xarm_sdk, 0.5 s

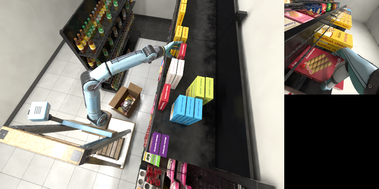R 659 -603 1718, 1 -93 -36, 100 1 1, 96, tips 15 -15 121, 21 104 125, 4 101 126, -12 101 122, -28 106 101. Camera 46 -499 2352, 38 10 -92, 24 -97 -1
arm.set_servo_cartesian([658.5, -603.2, 1718.3, 177.7, 69.1, 88.1])
arm.set_gripper_position(850)
arm.move_thumb(15.0, -15.1, 121.0)
arm.move_index(21.0, 104.0, 124.8)
arm.move_middle(4.5, 100.7, 125.9)
arm.move_ring(-12.4, 101.1, 122.0)
arm.move_little(-28.2, 106.4, 100.9)

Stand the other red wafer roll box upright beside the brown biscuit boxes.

arm.set_servo_cartesian([658.6, -603.3, 1715.7, 177.6, 69.1, 88.2])
arm.move_thumb(15.0, -15.5, 120.9)
arm.move_index(20.8, 104.9, 124.8)
arm.move_middle(4.4, 101.7, 125.9)
arm.move_ring(-12.4, 102.2, 122.0)
arm.move_little(-28.2, 107.5, 100.9)
